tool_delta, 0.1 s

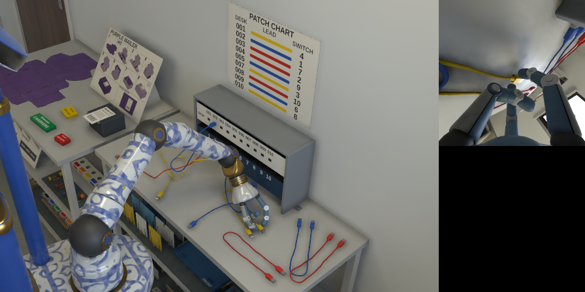R 131 1280 1290, 40 77 -51, 48 -64 -59, 31, tips 0 28 102, 18 10 147, -18 10 147. Base. Camera 1291, 0 59 80, 100 0 0

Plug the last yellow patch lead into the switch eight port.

R500500500500500500481t500500500i487492493m513493493 B500500500
